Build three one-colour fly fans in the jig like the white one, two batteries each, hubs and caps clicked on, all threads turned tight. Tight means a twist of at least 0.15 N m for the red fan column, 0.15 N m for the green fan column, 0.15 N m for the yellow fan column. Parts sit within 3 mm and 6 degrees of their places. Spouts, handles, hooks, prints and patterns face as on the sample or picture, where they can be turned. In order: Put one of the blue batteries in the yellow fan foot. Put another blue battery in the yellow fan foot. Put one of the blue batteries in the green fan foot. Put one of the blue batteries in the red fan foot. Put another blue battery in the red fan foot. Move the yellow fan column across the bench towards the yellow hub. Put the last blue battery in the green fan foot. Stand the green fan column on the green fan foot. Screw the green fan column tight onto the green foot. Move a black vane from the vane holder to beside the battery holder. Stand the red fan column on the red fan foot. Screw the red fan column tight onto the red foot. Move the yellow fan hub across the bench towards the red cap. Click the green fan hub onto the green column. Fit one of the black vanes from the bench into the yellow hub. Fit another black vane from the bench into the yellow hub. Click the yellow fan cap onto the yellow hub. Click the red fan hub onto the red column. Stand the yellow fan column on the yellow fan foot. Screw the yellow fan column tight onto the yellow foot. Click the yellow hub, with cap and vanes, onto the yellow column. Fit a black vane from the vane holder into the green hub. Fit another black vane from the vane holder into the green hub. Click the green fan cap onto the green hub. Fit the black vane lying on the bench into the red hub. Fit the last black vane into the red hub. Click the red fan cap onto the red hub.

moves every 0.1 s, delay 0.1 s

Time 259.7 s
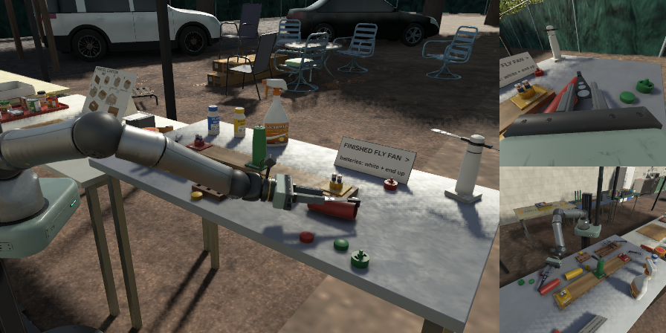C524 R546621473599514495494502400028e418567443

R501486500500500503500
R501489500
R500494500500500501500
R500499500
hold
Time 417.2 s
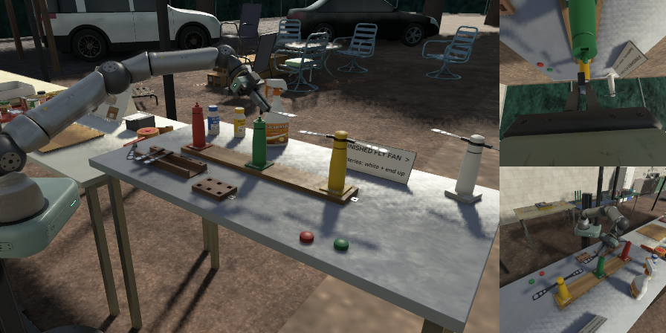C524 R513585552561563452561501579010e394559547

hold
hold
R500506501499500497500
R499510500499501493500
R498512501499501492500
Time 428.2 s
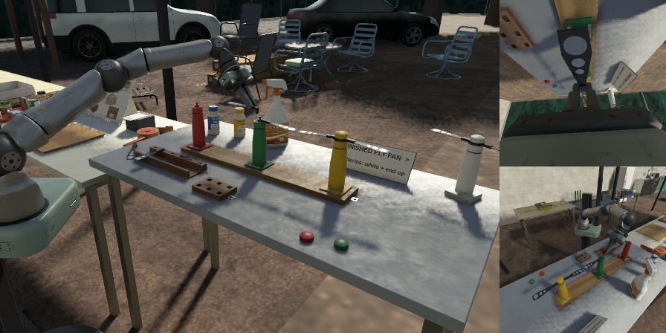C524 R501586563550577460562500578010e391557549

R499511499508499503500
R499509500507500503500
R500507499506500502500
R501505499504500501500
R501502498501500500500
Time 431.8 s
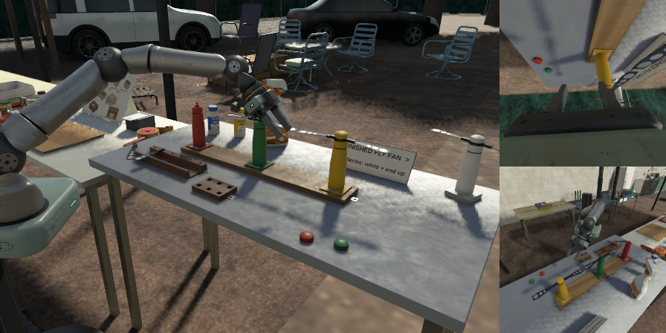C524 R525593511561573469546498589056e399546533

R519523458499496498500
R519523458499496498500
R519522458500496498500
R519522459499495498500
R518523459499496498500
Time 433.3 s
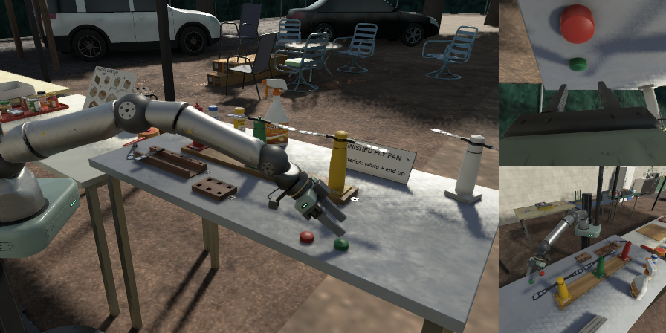C524 R555628446574564480527500596056e427568481

hold
R500500500
R500502500
R501511501499499500500
R501520501
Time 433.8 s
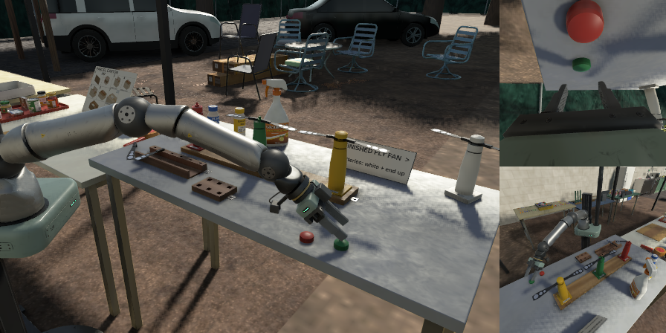C524 R555629444574564480526499596056e427569480

R501523500
R500519500
R500511500
hold
hold
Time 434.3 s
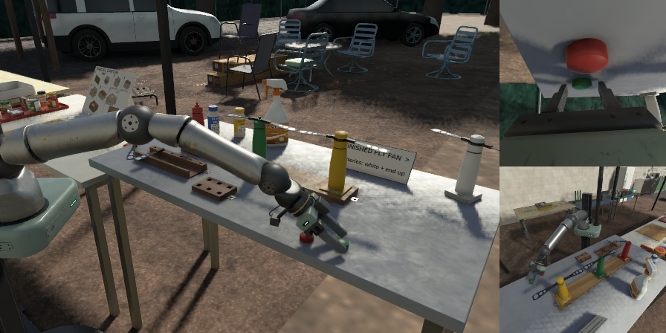C524 R555639445574564480525500597056e428574479

hold
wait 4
R500499500500500500471
hold
R500500500
hold
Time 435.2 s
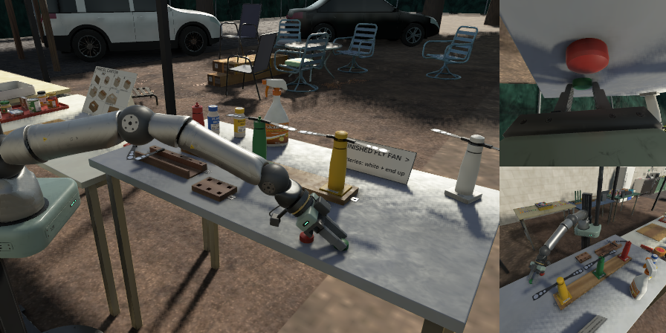C524 R555638445574564480526500597034e428574479

R499493502
R497479506500500500493e497486511
R493470517500500500504e493475520
R487471533e488466529
R483473542
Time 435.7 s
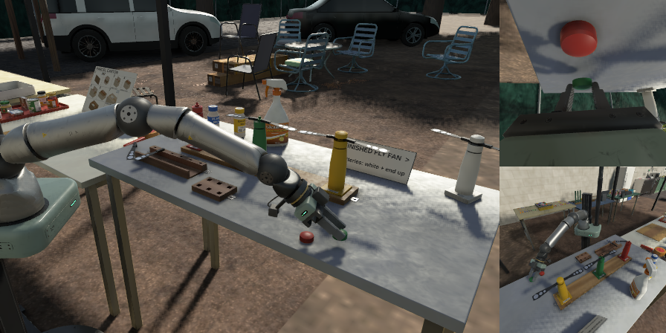C524 R554631448574564480525500597033e427567483

R482475544
R482475543
R482476543
R482475544
R482475543
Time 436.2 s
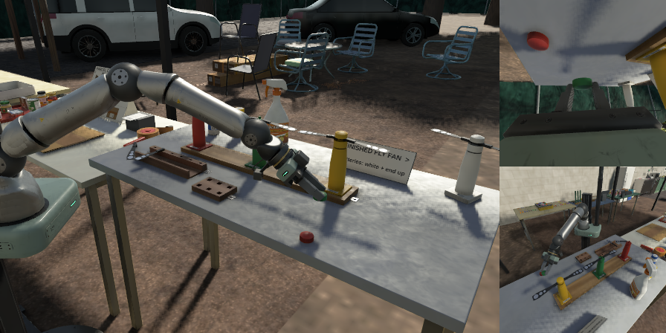C524 R544617472574564480525500597033e417550503

R482475543
R482476543
R482476543
R482475544
R483475544
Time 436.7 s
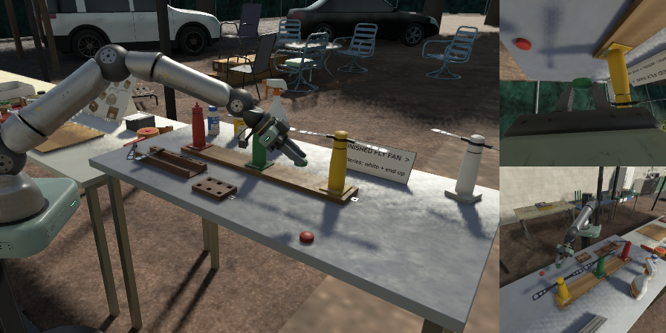C524 R534603496574564480525500597033e404542521

R483476543
R482476543
R482476544
R482479545
R481483546e479505525
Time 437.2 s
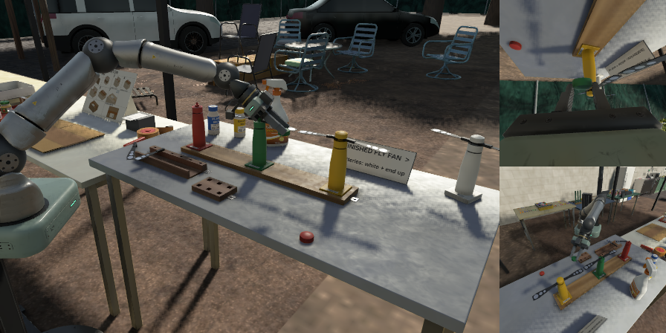C524 R524589520574564480525500597033e391539535

R481488548
R481493549
R480497547
R480498548
R484504540
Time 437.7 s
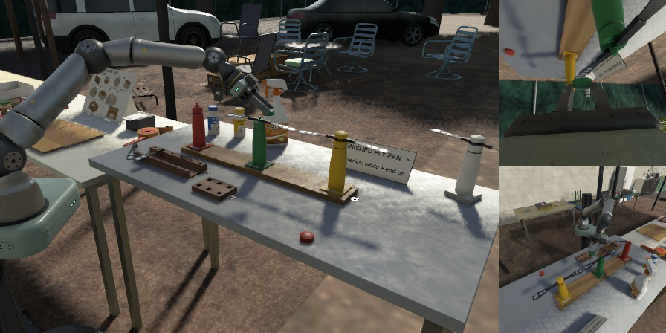C524 R513583546574564480526500597033e380542547

R490511525
R496513511
R499507504
hold
hold
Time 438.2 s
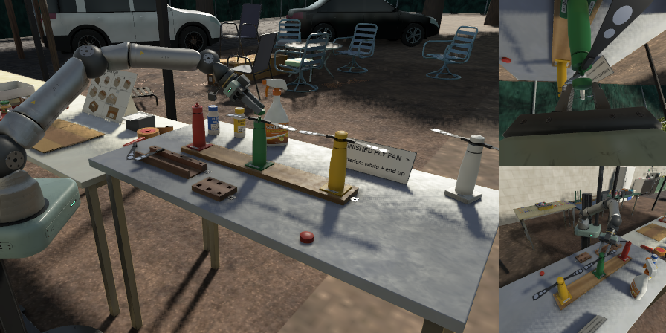C524 R508587558574564480526500597033e376547553

hold
R501504500
R501507500
R501509500
R500507500
R500504500
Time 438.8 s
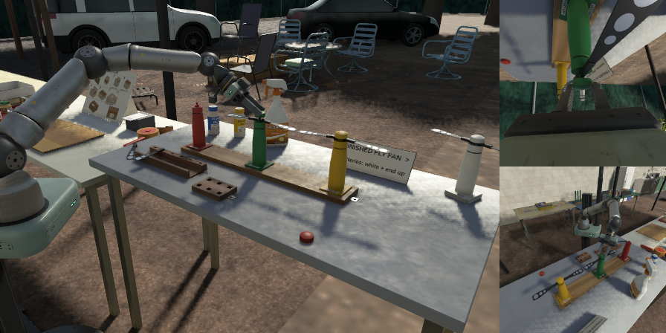C524 R508590558574564480526500597033e376547553

hold
hold
R500506500500500501490
R500513500501500502500
R500518500501500504500
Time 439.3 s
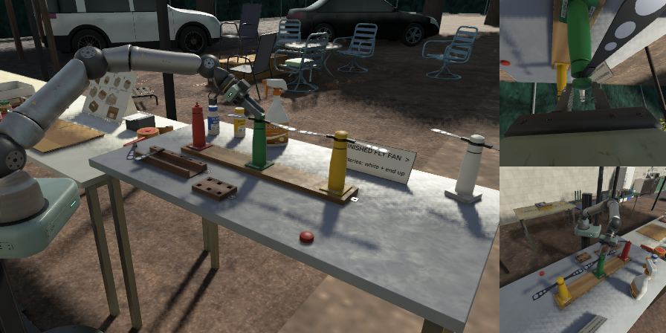C524 R508591558574564480525500597033e376548553

R500524500501500505500
R500525500
hold
R501525500500501506500
hold
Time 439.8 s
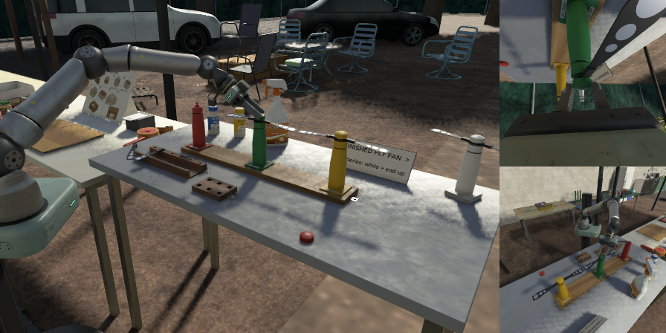C524 R508591558575564482525499597033e376548553

hold
R501516500500501504500
R501507500500501502500
R501502500500500501500
R501498500
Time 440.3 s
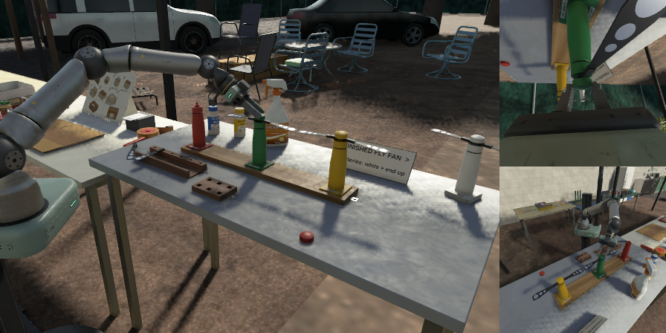C524 R508591558574564481526500597033e376548553

hold
R500497500500500500500
hold
hold
R500497500500500500517
hold
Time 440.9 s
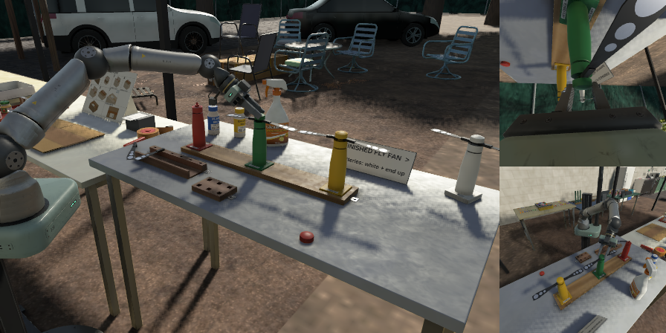C524 R508591558574565481525500597033e376547553

hold
R500502500
hold
Re501493495
Re503487489
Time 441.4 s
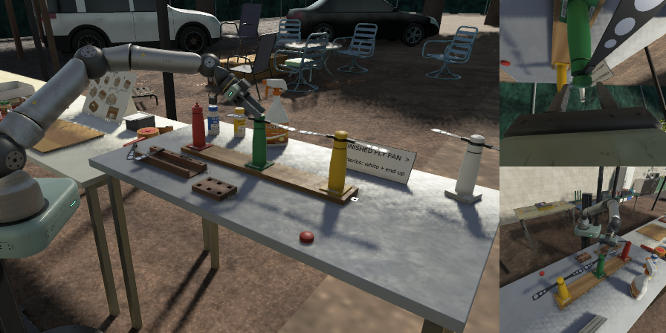C524 R508591558574565480525500597050e376547553

Re504485486
Re505486486
Re505487486
R500499500e505487485
R497487501e503486485
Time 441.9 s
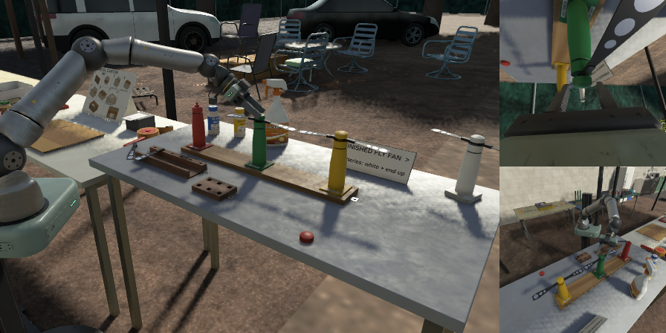C524 R508591558574565480525500597050e379540546

R492475503502502501500e497486488
R476479509505505503500
R459492517508509506500
R449500521510511507500
R448504520510512507500
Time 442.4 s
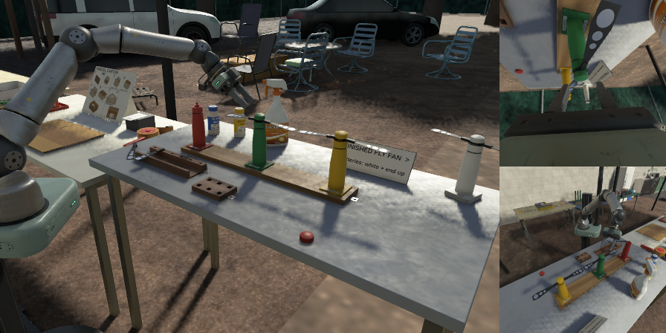C524 R495583564568571480535493594050e373532542

R449508520509512507500
R449511521509512507500
R449515520509512507500
R451518518508513507500
R452522519507513507500
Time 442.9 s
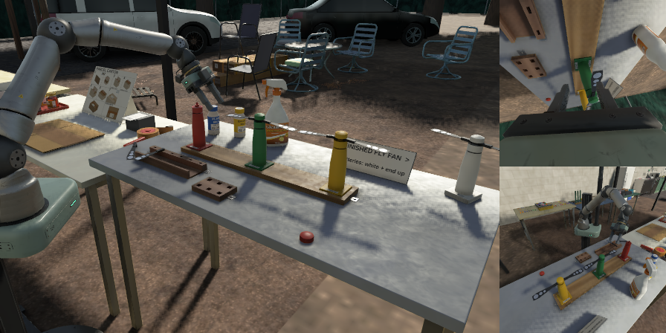C524 R467589574554582480556483581050e358527543

R452523520506512506500
R452522519506512506500
R452522519506513507500
R453523519506513507500
R452523519505513507500
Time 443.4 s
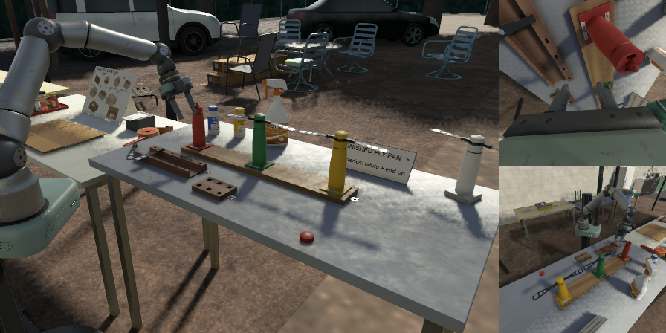C524 R441601585538590479576482563050e347527546

R452522519504513506500
R453522519504513506500e482507508
R453522519504513507500e483507508
R452522518504514507500
R452523518503514506500
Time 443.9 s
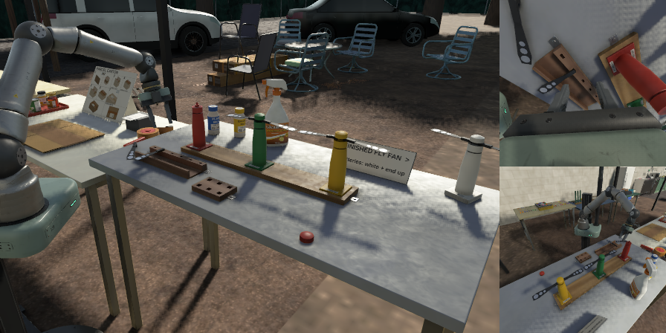C524 R414613595522595479591488540050e338529550

R452522519502514506500
R453521519502514507500
R454521518502513507500
R462517515501511505500
R471513512500508504500
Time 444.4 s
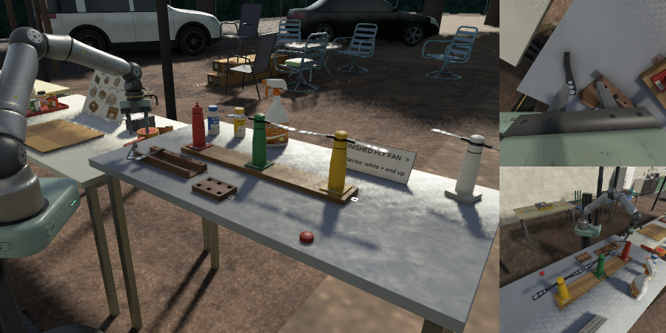C524 R388625605505598479599498515050e330534554

R484507507500504502500
hold
hold
hold
R501512500501501500500
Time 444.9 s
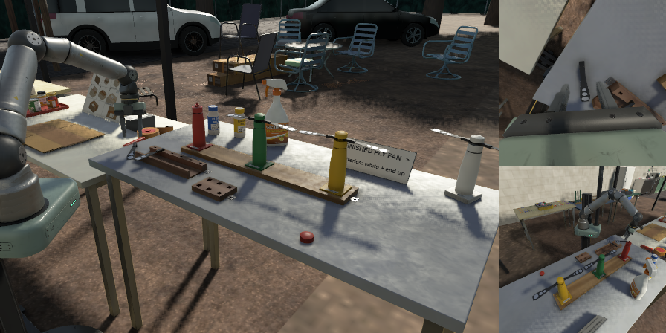C524 R383627607502598478600500510050e328536555

R501523500502501500500
R501525501
R501520500
R501511500
hold
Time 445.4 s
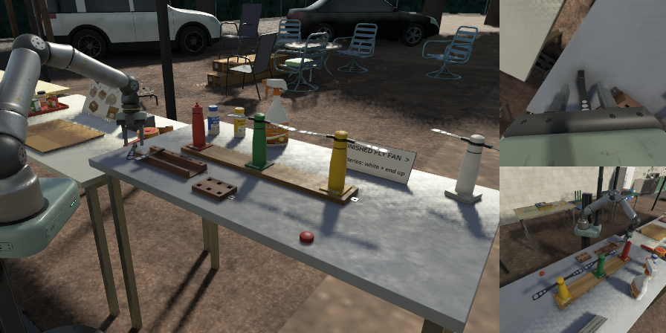C524 R383637608502598480600500509050e329539558

hold
R500500500500500500460
R500500500500500500460
R500500500500500500460
R500500500500500500490
R500498500
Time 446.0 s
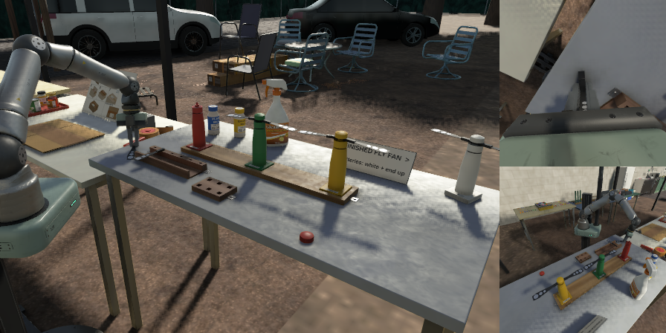C524 R383638608502598480600500509010e329539558

R502485499500499500500e498495496
R507471498500497500496e499490492
R521466495500492499500
R536467492499487499500
R544469490498485498500
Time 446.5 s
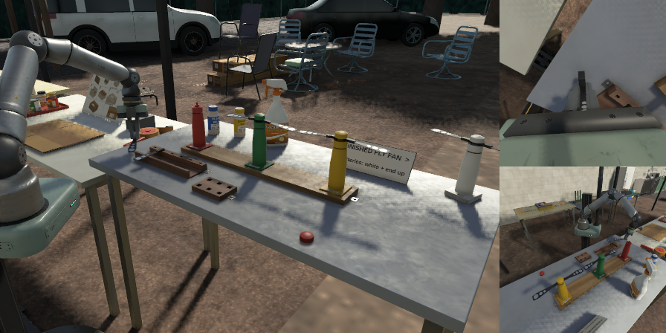C524 R387628607503598480599500515010e330536555

R544470490499485498500
R543470489498484498500
R544470489498484498500
R544470490498484498500
R544470490497484498500
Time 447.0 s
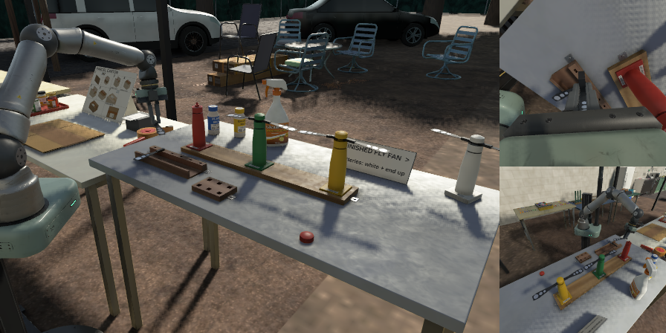C524 R411611601512597480590497543010e342531551

R544470489497485498500
R543470489497485498500
R543469489497485498500
R544471491496485498500
R545475498496487499500
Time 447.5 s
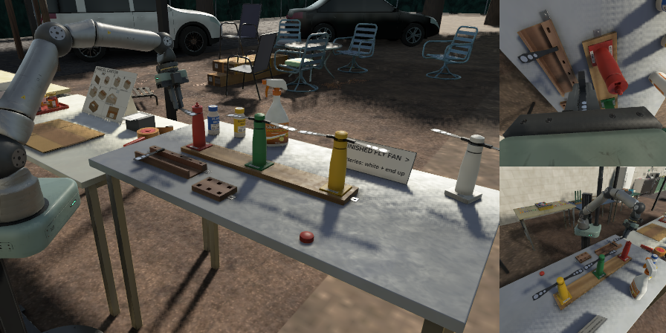C524 R435594595522595479574498568010e354530548

R542481506497490499500
R533492511499494499500
R521501513
R510503510
R503502504500500500500
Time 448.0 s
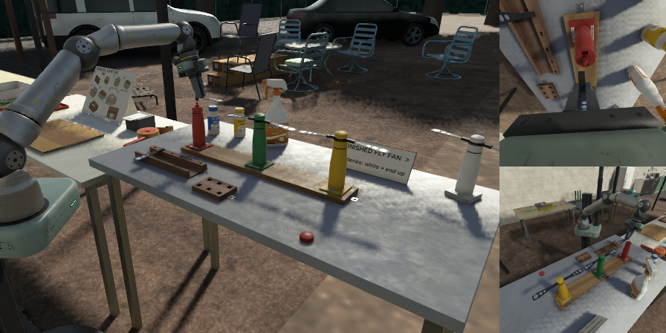C524 R455586598526594479562500578010e372541550

hold
hold
R500505500500500496500
R499510500499499492500
R498511500499499491500e474493507
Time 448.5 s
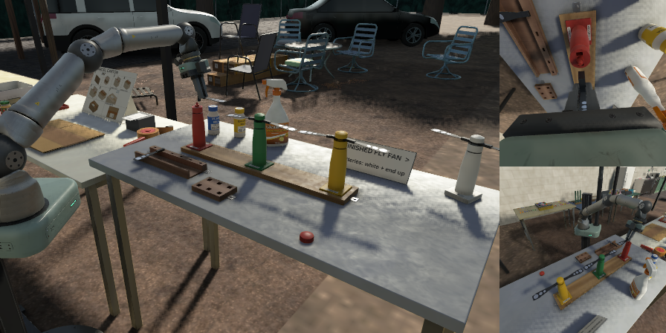C524 R456587599528594479562499578010e372542551

R499510500499499492500e478495506
R499507500500500494500
R499504500500500496500
R497503500500500499500
R497502500500500502500
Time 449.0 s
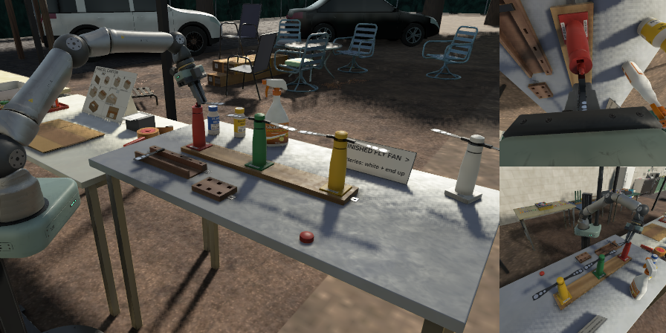C524 R455592599540589479560492579010e362539553

R499504500500500507500
R500508500500500511500
R501510500500500510500
R501509500500500507500
hold
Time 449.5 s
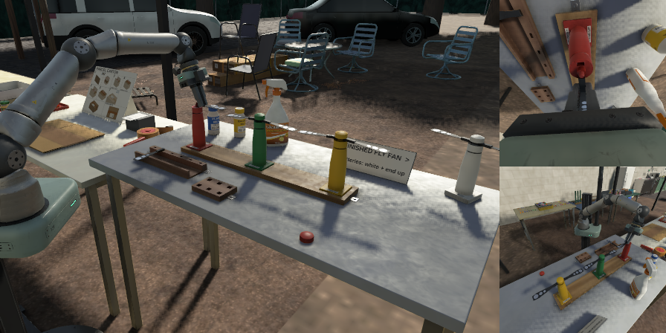C524 R455594599530593479561498579010e368541553

hold
R500500500
hold
R500500500500500500521
hold
hold
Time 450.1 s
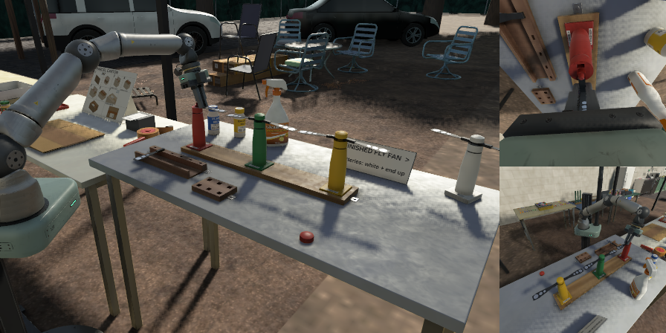C524 R455596599528594479561500579016e370543553

hold
R500498500
R499485499500499500500
R496474497500498501500
R483478489501492502500
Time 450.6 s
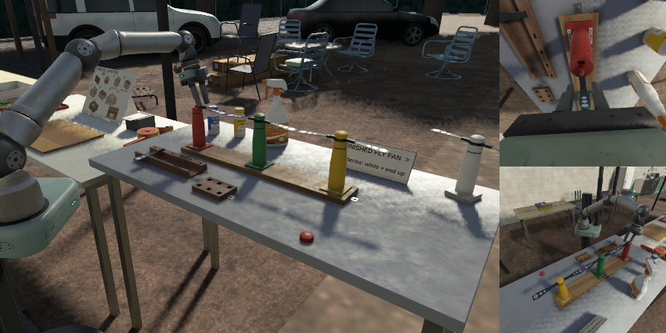C524 R455591599528594479560500580031e370542552

R470490483501486503500
R464497480501483504500
R468504482500482504500
R473509486500483503500
R477511491500483503500
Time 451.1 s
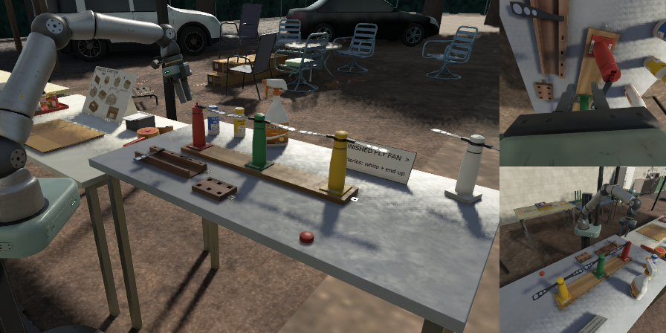C524 R440588590527596488536502593031e356524541

R483515495500482503500
R487517497501482502500
R488517498501482502500
R488517498501482502500
R489518498501483501500
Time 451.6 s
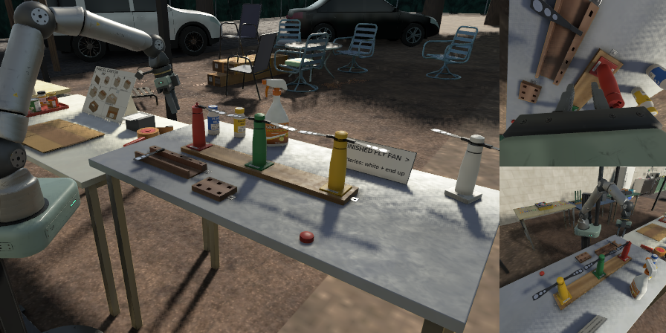C524 R431597587525597498502501600031e351516531

R488518498501483501500
R488517499501482501500e497495492
R488517499501482500500
R487517499501482499500
R488517498502483499500
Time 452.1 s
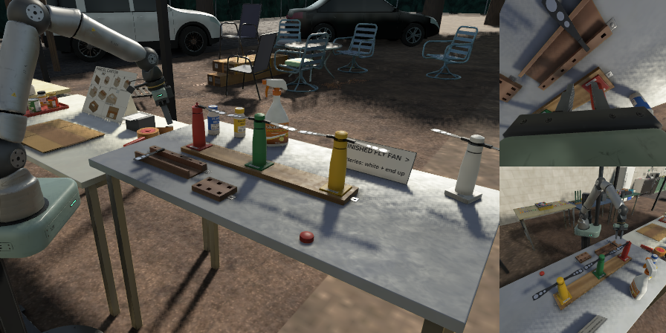C524 R424607587523597508469499595031e351513526

R489518498502483499500
R488518498501482499500
R488517498501482498500
R488517498502482498500
R488517498502483498500
